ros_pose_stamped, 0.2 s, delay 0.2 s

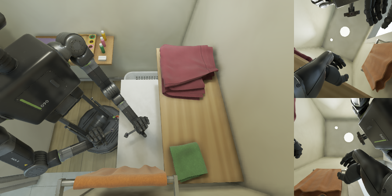R 344 -22 309, 74 -7 67, -60 37 71, 26, tips 15 26 124, 21 67 126, 4 68 125, -13 68 122, -28 70 110. L 479 112 304, 64 -31 71, 63 -31 -71, 26, tips 15 -27 124, 21 -67 125, 4 -67 126, -12 -68 122, -28 -70 109. Base. Camera 538 25 987, -20 33 -92, 83 56 3
right_pose: {position: {x: 0.3441, y: -0.0221, z: 0.3092}, orientation: {x: 0.255, y: 0.318, z: 0.502, w: 0.763}}
right_gripper: {position: 0.0261}
right_thumb: {thumb_x: 0.0151, thumb_y: 0.0263, thumb_z: 0.1241}
right_index: {index_x: 0.0207, index_y: 0.0671, index_z: 0.1255}
right_middle: {middle_x: 0.0041, middle_y: 0.0676, middle_z: 0.1250}
right_ring: {ring_x: -0.0128, ring_y: 0.0677, ring_z: 0.1216}
right_little: {little_x: -0.0277, little_y: 0.0702, little_z: 0.1095}
left_pose: {position: {x: 0.4792, y: 0.1122, z: 0.3039}, orientation: {x: -0.203, y: 0.325, z: -0.784, w: 0.488}}
left_gripper: {position: 0.0256}
left_thumb: {thumb_x: 0.0147, thumb_y: -0.0265, thumb_z: 0.1242}
left_index: {index_x: 0.0210, index_y: -0.0668, index_z: 0.1255}
left_middle: {middle_x: 0.0042, middle_y: -0.0673, middle_z: 0.1257}
left_ring: {ring_x: -0.0123, ring_y: -0.0680, ring_z: 0.1216}
left_little: {little_x: -0.0278, little_y: -0.0703, little_z: 0.1088}
base: {forward: 0.0000, left: 0.0000, turn_left: 0.000}

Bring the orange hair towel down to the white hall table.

right_pose: {position: {x: 0.3403, y: -0.0230, z: 0.3104}, orientation: {x: 0.254, y: 0.317, z: 0.502, w: 0.763}}
right_thumb: {thumb_x: 0.0153, thumb_y: 0.0260, thumb_z: 0.1241}
right_index: {index_x: 0.0212, index_y: 0.0668, index_z: 0.1250}
right_middle: {middle_x: 0.0041, middle_y: 0.0673, middle_z: 0.1250}
right_little: {little_x: -0.0276, little_y: 0.0700, little_z: 0.1095}
left_pose: {position: {x: 0.4749, y: 0.1113, z: 0.3059}, orientation: {x: -0.201, y: 0.325, z: -0.784, w: 0.488}}
left_gripper: {position: 0.0259}
left_thumb: {thumb_x: 0.0148, thumb_y: -0.0262, thumb_z: 0.1243}
left_middle: {middle_x: 0.0042, middle_y: -0.0666, middle_z: 0.1252}
left_little: {little_x: -0.0277, little_y: -0.0701, little_z: 0.1088}
base: {forward: 0.0181, left: 0.0025, turn_left: -0.052}
